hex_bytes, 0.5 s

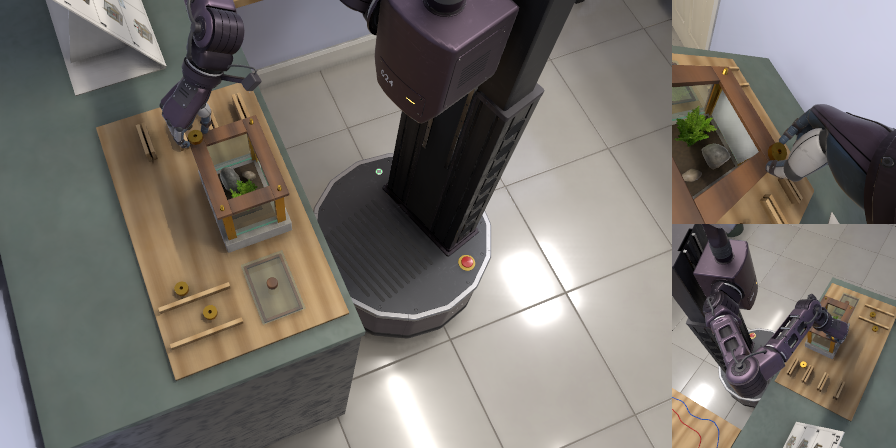R -216 1027 631, 0 100 0, -70 0 -71, 17, tips 13 18 105, 13 57 105, 6 38 58, -8 33 53, -18 34 48. Base. Camera 2066, 2 91 42, 100 -2 0

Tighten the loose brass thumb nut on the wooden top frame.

800800800800800800FCD78E8A47FD87175A7F6800800800800800800800800800800800800
